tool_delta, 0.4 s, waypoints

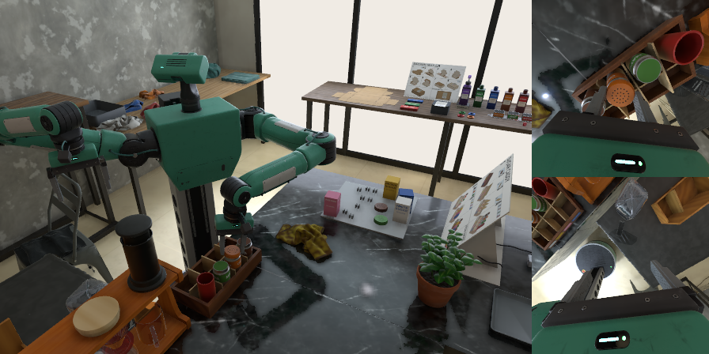R -512 508 858, 0 100 0, -87 0 -49, 110. L -126 751 884, -12 99 -3, -96 -13 -24, 51. Base. Camera 863, -1 49 87, 100 3 0

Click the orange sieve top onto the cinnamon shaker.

R500500500500500500500 L500500503513500500490 B500500500
